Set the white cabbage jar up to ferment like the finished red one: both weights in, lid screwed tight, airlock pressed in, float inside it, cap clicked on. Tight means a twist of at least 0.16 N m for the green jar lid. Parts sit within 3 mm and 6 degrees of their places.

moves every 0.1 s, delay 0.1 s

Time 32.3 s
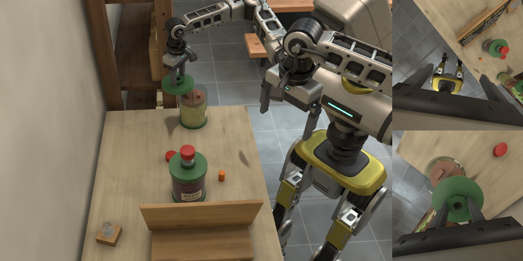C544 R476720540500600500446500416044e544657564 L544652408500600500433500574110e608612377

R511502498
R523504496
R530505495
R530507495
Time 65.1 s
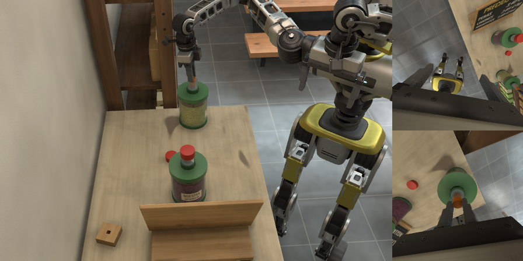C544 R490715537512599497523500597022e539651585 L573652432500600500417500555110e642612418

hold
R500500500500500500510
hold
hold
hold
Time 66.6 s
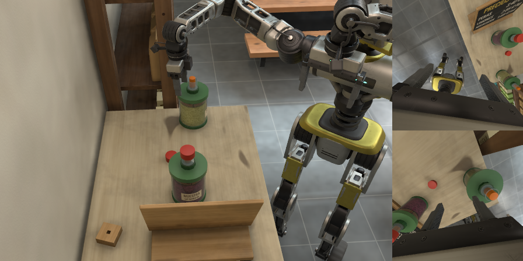C544 R480711513506600499524499597068e521657574 L573652432500600500417500555110e642612418

R486546464500501504500
R487549467501501504500
R489551469
R491552470500500502500
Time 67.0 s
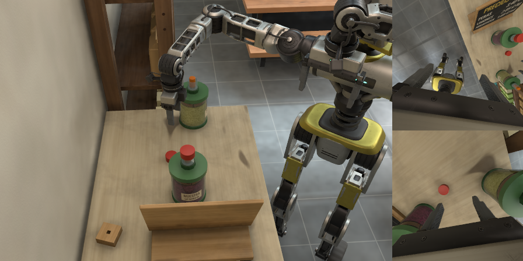C544 R474731498502600500525499597068e510667562 L573652432500600500417500555110e642612418

R493550473
R494546477
R495536485e494516481
R497526492
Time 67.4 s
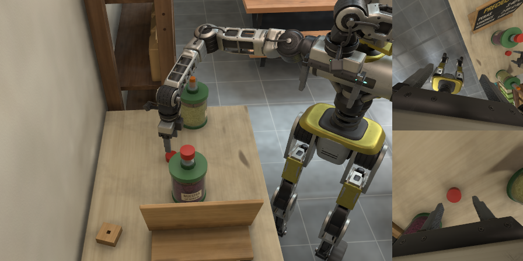C544 R471752486501600500525500597068e504680550 L573652432500600500417500555110e642612418

R499514496
R500508499
hold
hold
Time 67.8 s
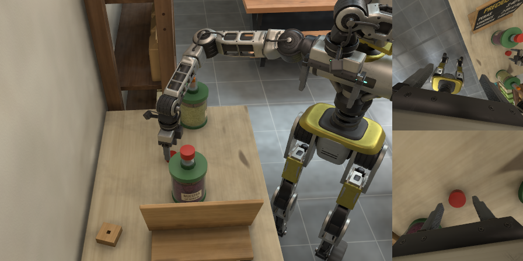C544 R471758485500600500525500597068e503683546 L573652432500600500417500555110e642612418

hold
hold
R500509499
R501517499
R501519499
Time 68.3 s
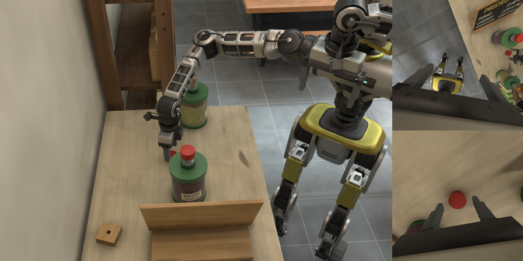C544 R471761485500600500525500597068e503684546 L573652432500600500417500555110e642612418

R500515499
R500510500
R500505500
R500502500
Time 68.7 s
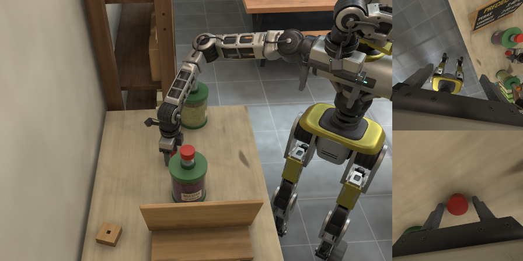C544 R471766485500600500525500597068e503686544 L573652432500600500417500555110e642612418

hold
hold
R500499500500500500460
R500499500500500500460
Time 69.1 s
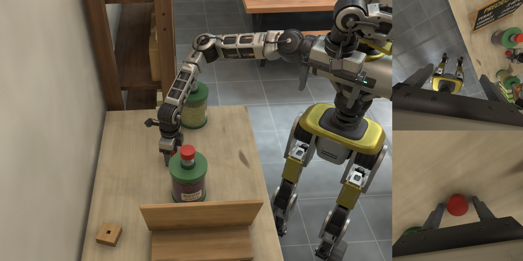C544 R471767485500600500525500597066e503687544 L573652432500600500417500555110e642612418

R500500500500500500460
R500500500500500500490
R500500500500500500490
R500500500500500500490
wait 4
R500489502
R501476505
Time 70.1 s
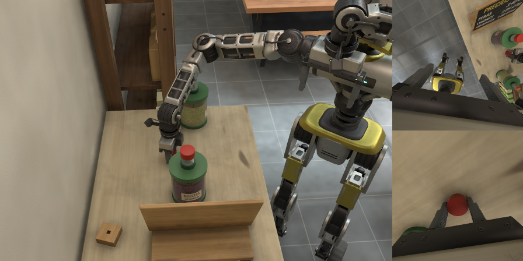C544 R471766485500600500525500597045e503686544 L573652432500600500417500555110e642612418

R503463513
R505455520
R506450525
R507449527500499499500
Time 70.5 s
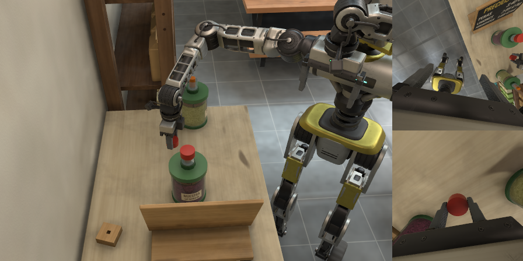C544 R472749491499600500525500597045e504678552 L573652432500600500417500555110e642612418

R508449528
R509449529
R511450530
R513452531500499500500e525478527
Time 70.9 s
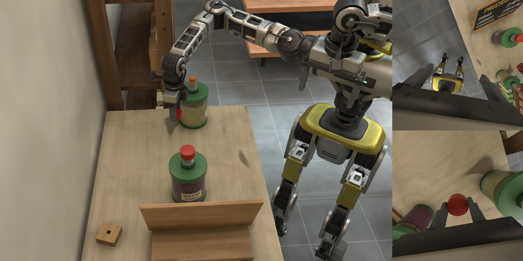C544 R476727504500600500524500597045e511665564 L573652432500600500417500555110e642612418

R515456534
R517461539
R518470544
R519480547
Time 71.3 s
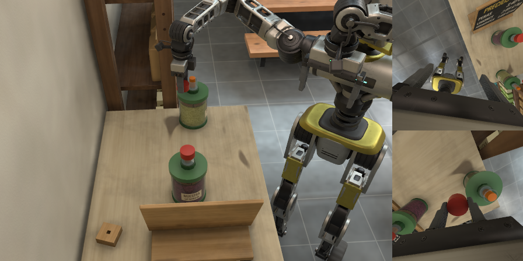C544 R483708520499600500523500597045e524655576 L573652432500600500417500555110e642612418

R517492542500499499500e539490521
R514501533e530497515
R507509520
R503512508
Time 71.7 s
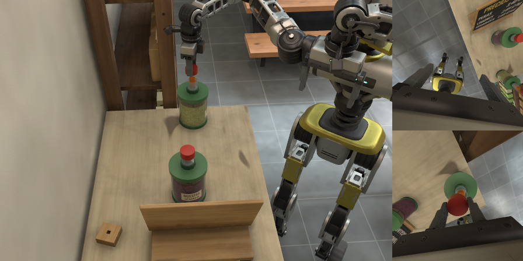C544 R490706536500600499523501597045e541649585 L573652432500600500417500555110e642612418

R500510501
R499506500
hold
R500501500
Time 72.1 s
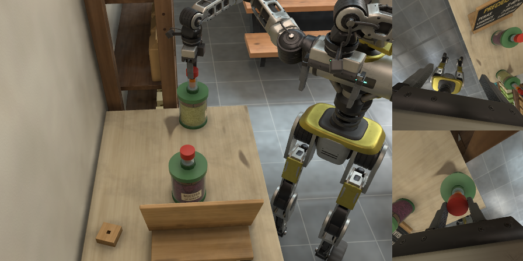C544 R490709537500600500522500597045e543649586 L573652432500600500417500555110e642612418

hold
hold
R500507500
R500514501
R500517501
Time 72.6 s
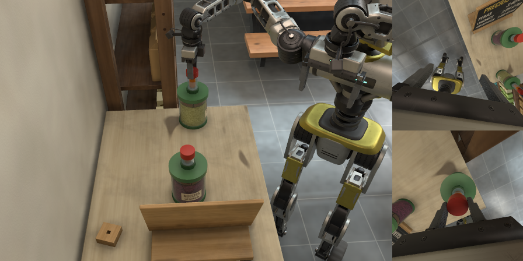C544 R490711537500600500523500597045e543650586 L573652432500600500417500555110e642612418

R500516500
R500514500
R501514500
R501518500
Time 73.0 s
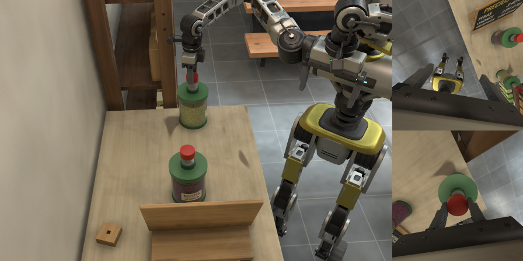C544 R490716537500600500523500597045e542650586 L574652432500600500417500555110e642612418

R501519500
R501517501
R499509500
hold
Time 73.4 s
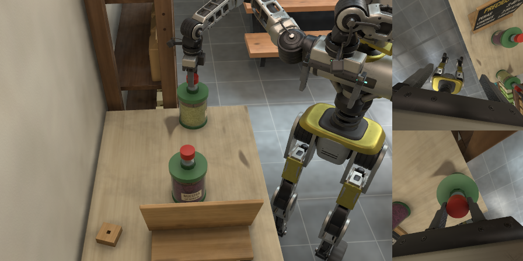C544 R490719538500600500523500597045e542650586 L574652432500600500417500555110e642612418

hold
R500506500
R500503500
R500500500
R500498500
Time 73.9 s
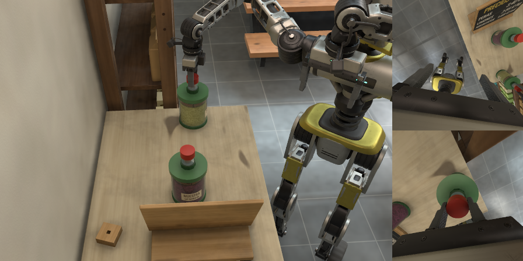C544 R490719538500600500522500597045e542650586 L573652432500600500417500555110e642612418

hold
hold
R500498500500500500513
hold
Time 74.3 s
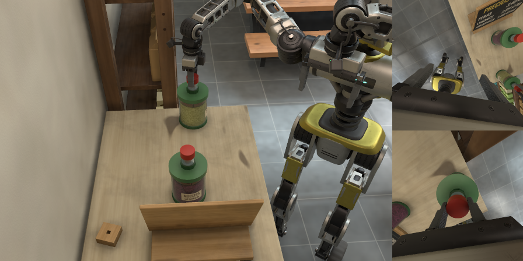C544 R490719538500600500522500597045e542650586 L573652432500600500417500555110e642612418

hold
R500499500499500500500
hold
hold
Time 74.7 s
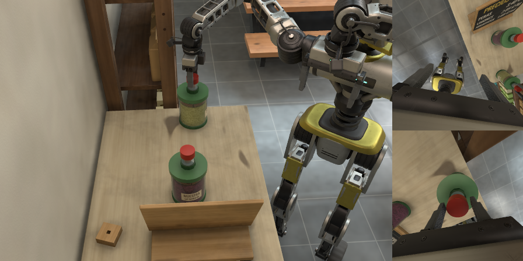C544 R490718538500600500523500597058e542650586 L573652432500600500417500555110e642612418

R500489500e502502502
R501476499e503502502
R507466498
R515462497
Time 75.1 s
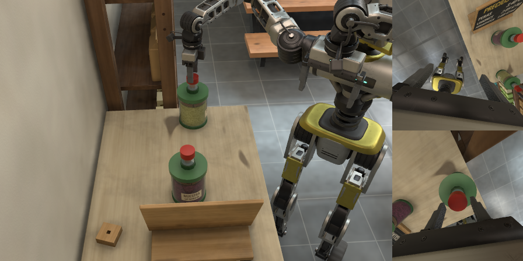C544 R491711537500600500523500597058e543650586 L573652432500600500417500555110e642612418

R526463495
R533468493500500500500
R530477494
R523486496
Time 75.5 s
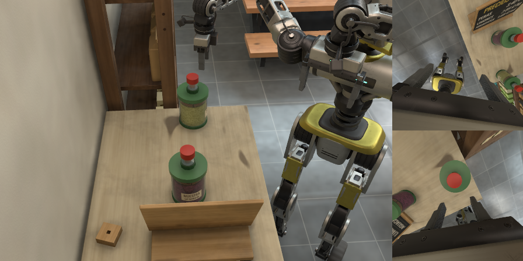C544 R502696535500600500522500597058e550647588 L573652432500600500417500555110e642612418

R513493498
R506497498
R503499499
hold
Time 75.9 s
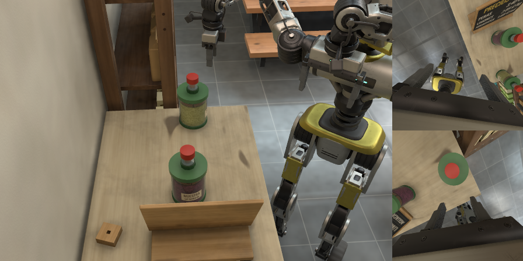C544 R507693534500600500522500597058e554646589 L573652432500600500417500555110e642612418

R500500500
hold
hold
hold
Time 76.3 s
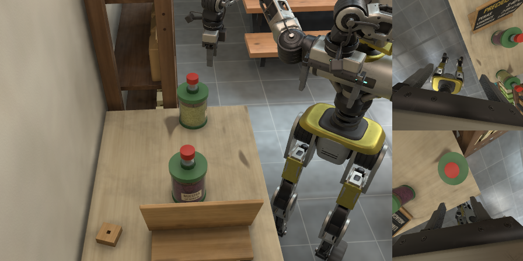C544 R507693534500600500522500597058e554646589 L573652432500600500417500555110e642612418

hold
hold
hold
hold
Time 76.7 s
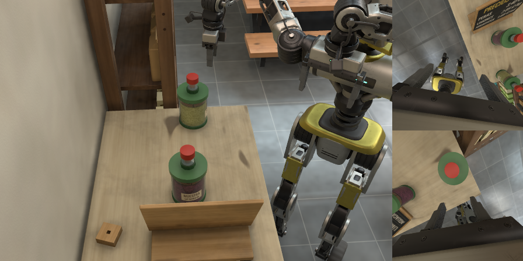C544 R507693534500600500522500597058e554646589 L573652432500600500417500555110e642612418

done
